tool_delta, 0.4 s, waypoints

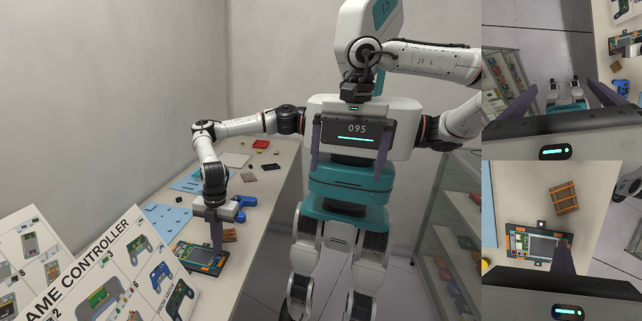R -79 567 659, 0 100 0, 95 0 -31, 0. L 243 263 569, 0 100 0, -91 0 40, 128. Base. Camera 611, 0 38 92, 100 1 0

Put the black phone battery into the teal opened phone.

R517430463500500462540 L500500500 B500500500
